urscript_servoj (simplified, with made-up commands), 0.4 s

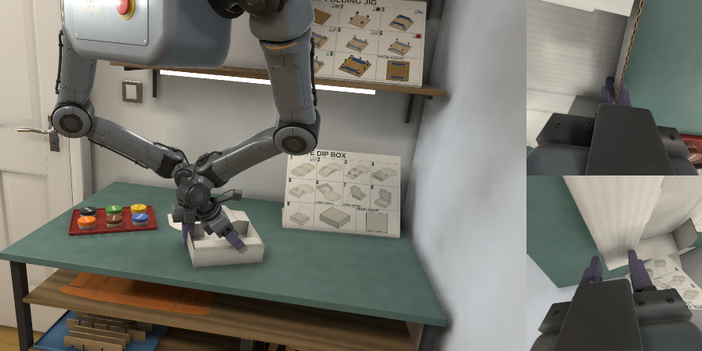R joints 38 -2 -113 70 -52 -82 11, 305 3 71, 59 -24 -77, 50 86 12, 44. L joints -6 22 -34 84 -33 -62 -58, 280 177 14, 1 0 -100, -81 58 0, 6. Torso joints 674. Base. Camera -521 -678 603, 77 56 -30, 61 -79 8
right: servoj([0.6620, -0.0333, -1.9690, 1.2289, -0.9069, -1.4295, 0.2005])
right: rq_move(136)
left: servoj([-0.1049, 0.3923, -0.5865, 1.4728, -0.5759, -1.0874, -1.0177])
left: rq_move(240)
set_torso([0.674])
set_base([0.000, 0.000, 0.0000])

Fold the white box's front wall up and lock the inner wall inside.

right: servoj([0.5873, -0.1069, -1.8568, 1.0087, -0.9410, -1.3932, 0.1225])
right: rq_move(135)
left: servoj([-0.1059, 0.3870, -0.5751, 1.4682, -0.5931, -1.0900, -1.0166])
left: rq_move(255)
set_torso([0.672])
set_base([0.000, 0.000, -0.0002])
